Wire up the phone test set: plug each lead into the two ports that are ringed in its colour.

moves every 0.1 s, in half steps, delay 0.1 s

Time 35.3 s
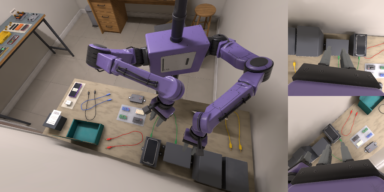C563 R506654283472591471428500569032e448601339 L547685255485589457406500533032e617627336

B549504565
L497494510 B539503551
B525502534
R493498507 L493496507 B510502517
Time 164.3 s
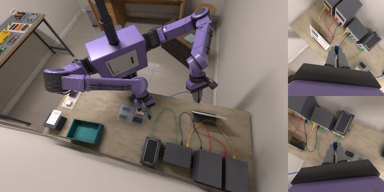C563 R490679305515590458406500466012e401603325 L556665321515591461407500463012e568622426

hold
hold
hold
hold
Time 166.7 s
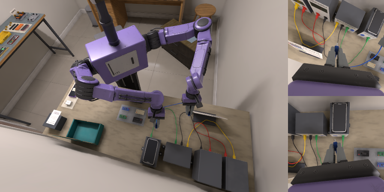C563 R500709299493590456401499514012e429621322 L548700314496591458400500509012e572633416

R522598494504526498500 L480590483499534502500
R516582499504516498500 L485574489500526500500
R509560501 L490556493500516500500
R503534502501504498500 L494532498
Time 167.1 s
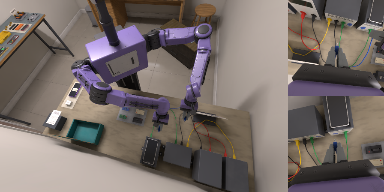C563 R503724298488590459404500527012e436633323 L545714312489591459403500526012e572638411

hold
L499502502
hold
hold
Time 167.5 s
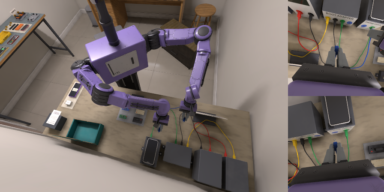C563 R503726298488591459404500527012e437635323 L545715312488591459404500527012e572638411

R495514486
R491530471
R488548462500498500500
R489558465
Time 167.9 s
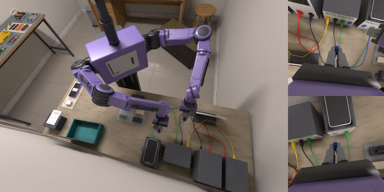C563 R503729295488591459404500527012e437636322 L545715312488591459404500527012e572638411

R492562474
R495560486
R497550493e509532504
R499536494e508520506
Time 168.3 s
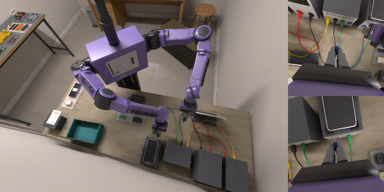C563 R501741291489591459404500527012e437645321 L545715311488591459404500527012e572638411

R497522490e502514501
R497510488e497508498
R495502486e495502496
R497500488
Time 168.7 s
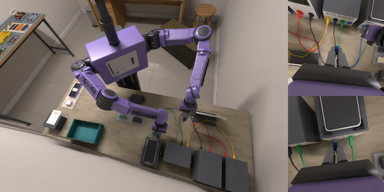C563 R501743289489591459404500527012e438647321 L545715312488591459404500527012e572639411

hold
R497500490
hold
hold
R494500481
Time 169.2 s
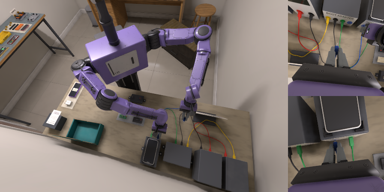C563 R501743289489591460404500526012e438647321 L545715312488590459404500527012e572638411

R492500470
R489500460
R488500455
R487500456
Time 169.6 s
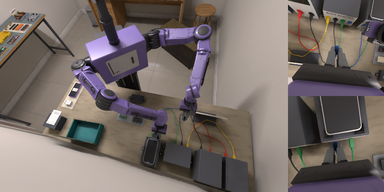C563 R500743288489591461403500526012e437647320 L545715313488590459404500527012e572638411

R491500464
R493500475 L497502490
R497500488
R498500496
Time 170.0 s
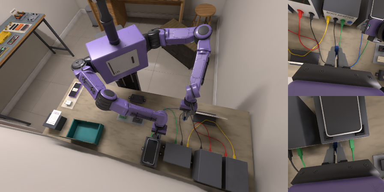C563 R500743287489592461404500526012e437648320 L545715312488590459404500527012e572638411

R500500503
R501500506 L500500500
hold
hold
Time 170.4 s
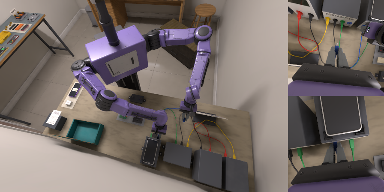C563 R500743287489591459404500526012e437647320 L545715311488591459404500527012e572638410

hold
R502498504502500501520
hold
hold
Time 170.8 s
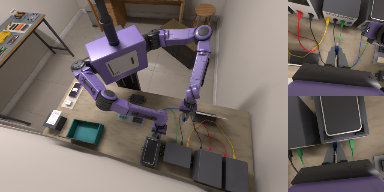C563 R501743288489591459404500526032e438647321 L545715311488591459404500527012e572638411

R499500502
R497498500 L497502498
R499478504 L487506488
R499452512 L475512477
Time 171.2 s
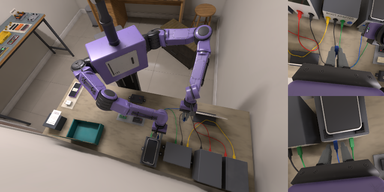C563 R501743288488591459403499526032e438647321 L545715312488591459404500527012e572638411

R489422519 L458520462
R471404523 L447526454
R440404526 L435532446
R414414527 L433532442
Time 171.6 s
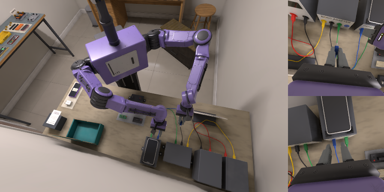C563 R498730291489591459403500526032e434638319 L538719305488591460404500527012e570639403

R400426526500502500500 L435532443500498497500
R401432525 L441528448
R416444521 L455522460
R437460516e444452502 L468516472
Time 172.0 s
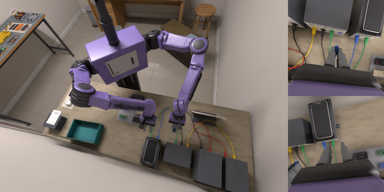C563 R480716296489591459404501527032e417619316 L526725295490591460404501526012e562641387

R463478510e470472503 L482508484499500502500
Re488486503
hold
R500500500 L500500500
